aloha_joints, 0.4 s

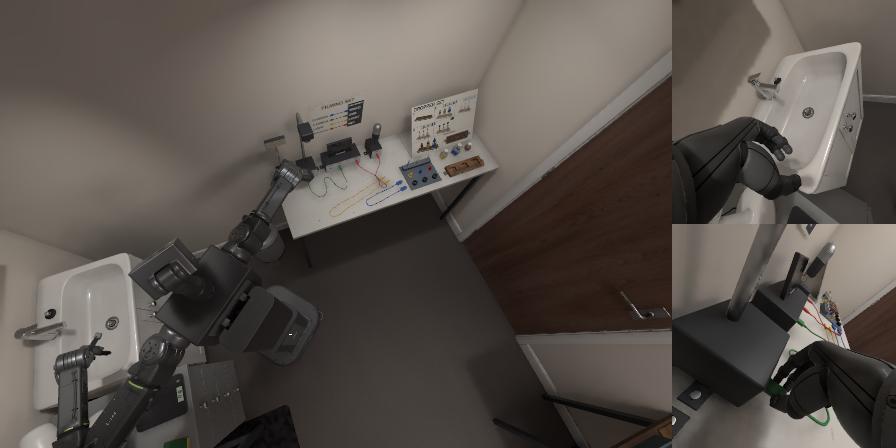R joints 67 87 -125 64 72 -52 133, 192 -745 867, 4 -5 -100, -66 -75 2, 11, tips 11 26 104, 20 49 105, 2 49 105, -8 36 47, -18 35 43. L joints 74 100 -81 135 65 -69 60, 363 384 1073, -18 -7 -98, -92 -33 19, 26, tips 13 -20 104, 20 -59 105, 5 -59 105, -9 -34 56, -18 -33 50. Torso joints 829. Base. Camera -374 -70 2239, 19 -34 -92, -87 -50 1
[1.296, 1.744, -1.415, 2.349, 1.133, -1.209, 1.049, 0.32, 0.013, -0.020, 0.104, 0.020, -0.059, 0.105, 0.005, -0.059, 0.105, -0.009, -0.034, 0.056, -0.018, -0.033, 0.050, 1.165, 1.511, -2.187, 1.123, 1.251, -0.899, 2.314, 0.14, 0.011, 0.026, 0.104, 0.020, 0.049, 0.105, 0.002, 0.049, 0.105, -0.008, 0.036, 0.047, -0.018, 0.035, 0.043, 0.829, 0.000, 0.000, 0.000]

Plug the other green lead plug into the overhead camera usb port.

[1.296, 1.740, -1.415, 2.347, 1.133, -1.212, 1.051, 0.33, 0.013, -0.020, 0.104, 0.020, -0.059, 0.105, 0.005, -0.059, 0.105, -0.009, -0.034, 0.056, -0.018, -0.032, 0.050, 1.158, 1.490, -2.184, 1.093, 1.269, -0.894, 2.348, 0.00, 0.017, 0.055, 0.091, 0.018, 0.036, 0.099, 0.004, 0.037, 0.099, -0.008, 0.036, 0.047, -0.018, 0.034, 0.044, 0.829, 0.000, 0.000, 0.000]
